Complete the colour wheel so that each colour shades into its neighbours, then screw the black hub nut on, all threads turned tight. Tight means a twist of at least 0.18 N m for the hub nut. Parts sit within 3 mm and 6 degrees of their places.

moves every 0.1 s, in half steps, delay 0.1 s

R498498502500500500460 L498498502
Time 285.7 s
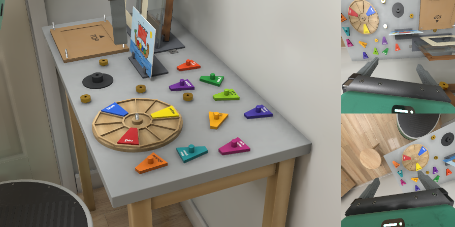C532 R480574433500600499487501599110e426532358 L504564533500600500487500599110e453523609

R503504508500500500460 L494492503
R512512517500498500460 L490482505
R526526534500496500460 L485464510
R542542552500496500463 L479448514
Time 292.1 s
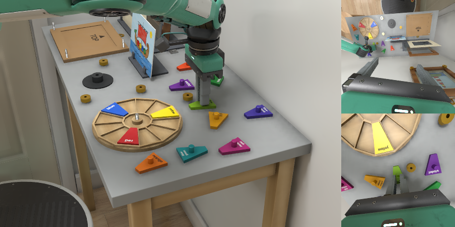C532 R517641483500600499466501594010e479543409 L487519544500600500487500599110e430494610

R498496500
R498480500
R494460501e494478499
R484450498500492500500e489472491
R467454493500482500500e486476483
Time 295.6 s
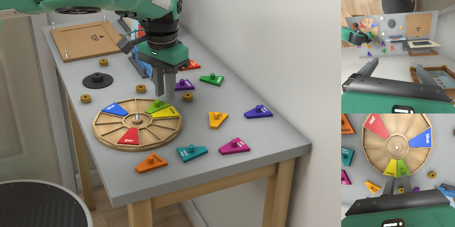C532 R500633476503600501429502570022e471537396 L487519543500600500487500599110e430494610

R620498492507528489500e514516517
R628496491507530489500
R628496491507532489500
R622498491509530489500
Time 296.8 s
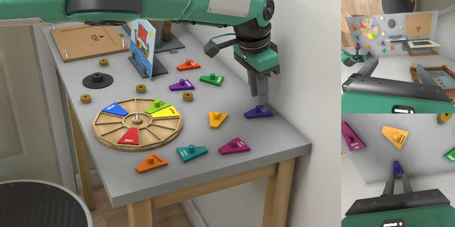C532 R548634473517598507462500592022e478545405 L487519543500600500487500599110e430494610

R498502500
R498522500
R498542500
R498540500
R498522500
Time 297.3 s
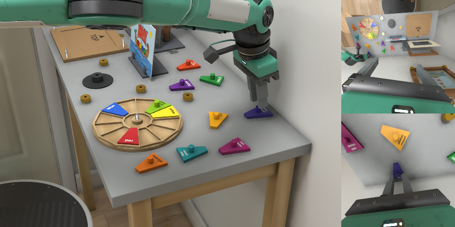C532 R548640473517598507462500592022e479549406 L487519543500600500487500599110e430494610

R498504502500500498500
hold
hold
R498498500
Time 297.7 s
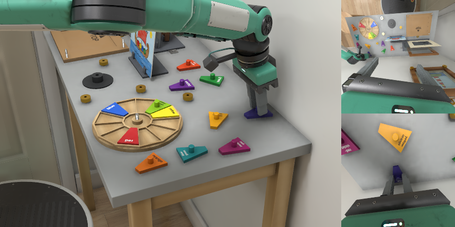C532 R548641473518598507462500592022e479549406 L487519543500600500487500599110e430494610

R498498500500500500477
hold
hold
hold
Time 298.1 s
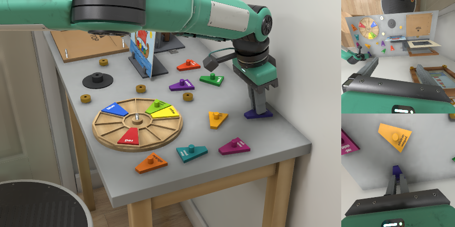C532 R548641473518598507462500592010e479549406 L487519543500600500487500599110e430494610

R498494500
R498474500
R496454500500502500500
R488442501500510502500e492468497
R476446500502524504500
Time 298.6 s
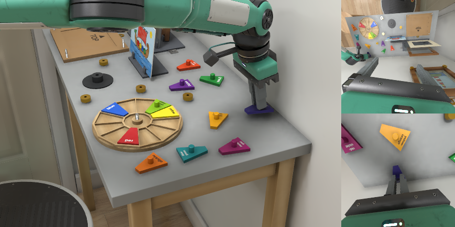C532 R547634473518598507464500593010e478545405 L487519543500600500487500599110e430494610

R462464498507544507500
R447486495509562511500
R435498495512576515500
R429500495510586515500e486478485
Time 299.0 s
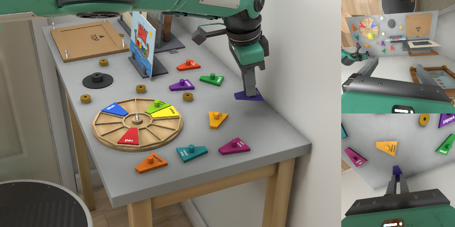C532 R539629472514599506498494600010e475540401 L487519543500600500487500599110e430494610

R427500495510590515500
R427498495508590515500e485500473
R425498496506590516500e487510471
R427500495506590516500e488498481
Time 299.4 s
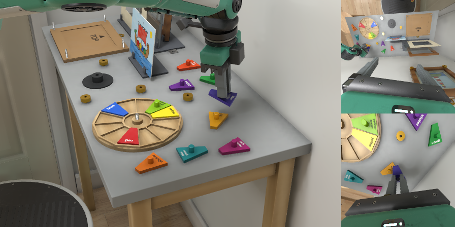C532 R524630471508600506559491580010e471538395 L487519544500600500487500599110e430494610

R427498495503590514500
R425498496501592514500e486500477
R425498496499592514500e487514473
R427500495499590514500e488508477
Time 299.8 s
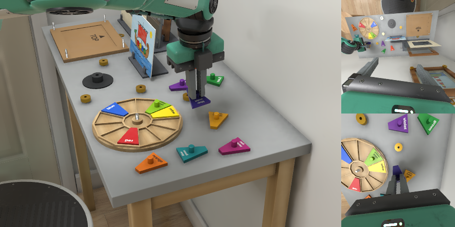C532 R509629470501600505596497527010e468538390 L487519544500600500487500599110e430494610

R427500495497590514500e488494485
R427498495495592515500e489494487
R427498495493592513500e488512477
R425500496493590513500
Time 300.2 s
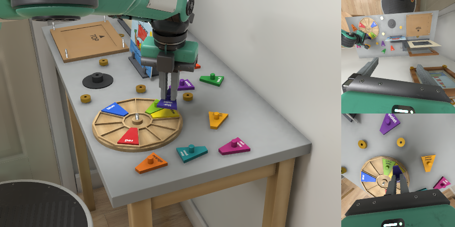C532 R494629469495600504592507462010e465538386 L487519543500600500487500599110e430494610

R425500496491590513500
R427498495489590513500
R427498495487590513500e490508483
R427498495487590513500e490516483
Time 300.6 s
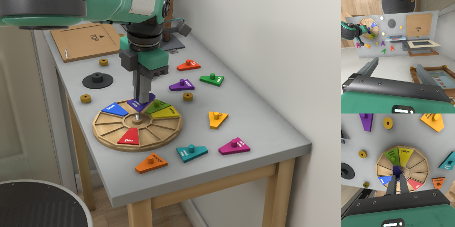C532 R479630468488599503549509414010e462538382 L487519543500600500487500599110e430494609

R433502497487584511500
R441508498487572509500
R456510499491554507500
R470508499492536505500
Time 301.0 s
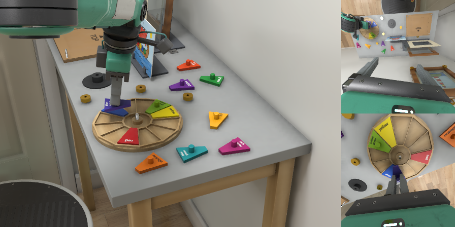C532 R466631467483598503495502400010e461540380 L487519543500600500487500599110e430494609

R484504500496518502500
hold
hold
hold
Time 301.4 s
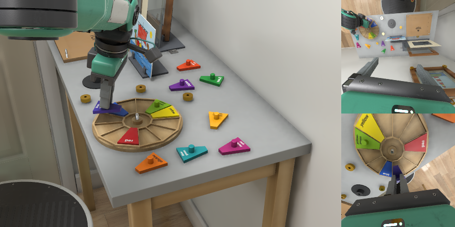C532 R463632466481598503483500401010e461540380 L487519543500600500487500599110e430494609

R500518500
R502536502e512530501
R500534502e512536501
R500518500e506530497
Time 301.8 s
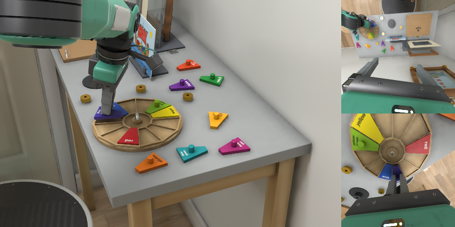C532 R464638467481598503483500401010e462545381 L487519543500600500487500599110e430494609

R500508500
R498506500
hold
hold
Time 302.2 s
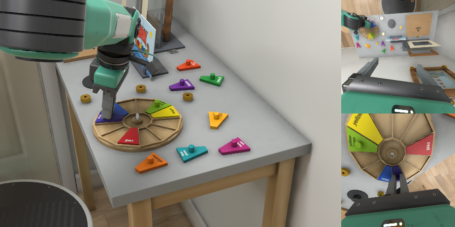C532 R464638466481598503483500401010e463547380 L487519543500600500487500599110e430494610

R498498500
hold
hold
hold
R500498500500500500512
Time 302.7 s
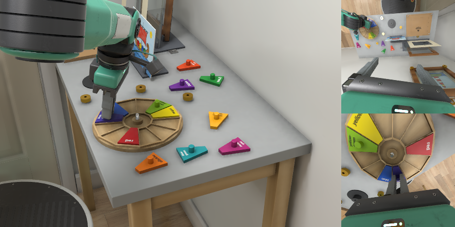C532 R464638466481598503483500401010e462547380 L487519543500600500487500599110e430494610

hold
hold
hold
R496498502
R496492502
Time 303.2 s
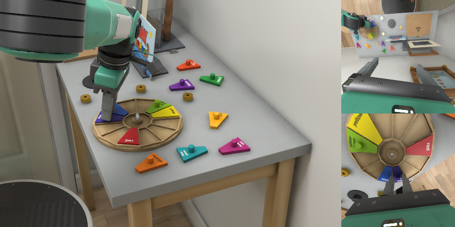C532 R464638466481598503483500401022e462547380 L487519543500600500487500599110e430494610

R498482502
R511474505502494498500
R527472511504484498500
R553480523506466495500
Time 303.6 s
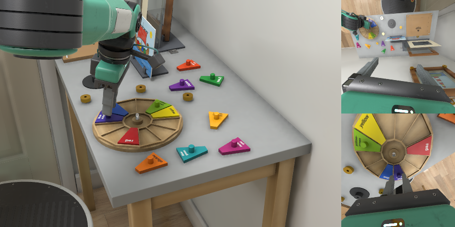C532 R466634467482598503488501401022e462545380 L487519543500600500487500599110e430494610

R574492535507450493500
R589498549509438493500e544498558
R594498559509430491500
R589496567509426489500
